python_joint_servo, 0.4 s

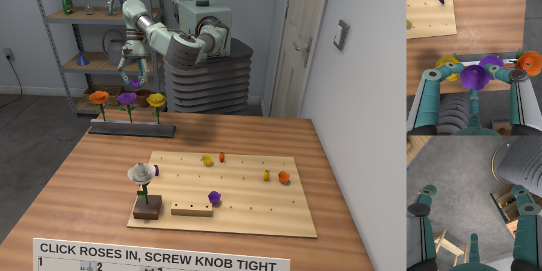R joints -1 136 8 108 -74 97 79, 348 -400 343, 0 0 -100, 0 100 0, 142, tips 0 -82 147, 71 41 147, -71 41 147. L joints 101 56 -78 128 -150 153 8, 402 313 228, 15 27 -95, 99 0 16, 45, tips 0 30 146, 26 -15 146, -28 -16 146. Torso joints 312. Base. Camera 492 1307 672, -28 -76 -58, -94 34 0
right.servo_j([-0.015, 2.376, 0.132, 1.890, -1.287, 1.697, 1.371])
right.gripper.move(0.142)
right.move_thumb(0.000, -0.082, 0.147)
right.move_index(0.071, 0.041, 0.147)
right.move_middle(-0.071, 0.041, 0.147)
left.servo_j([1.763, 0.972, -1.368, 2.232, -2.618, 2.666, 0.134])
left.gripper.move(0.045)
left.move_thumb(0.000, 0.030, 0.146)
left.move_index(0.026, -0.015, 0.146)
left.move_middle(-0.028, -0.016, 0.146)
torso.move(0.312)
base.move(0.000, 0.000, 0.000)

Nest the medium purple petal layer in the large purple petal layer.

right.servo_j([-0.013, 2.374, 0.131, 1.894, -1.287, 1.694, 1.375])
left.servo_j([1.785, 0.820, -1.472, 2.166, -2.506, 2.484, 0.346])
left.gripper.move(0.030)
left.move_thumb(0.000, 0.028, 0.146)
left.move_index(0.023, -0.013, 0.145)
left.move_middle(-0.024, -0.014, 0.146)
torso.move(0.313)
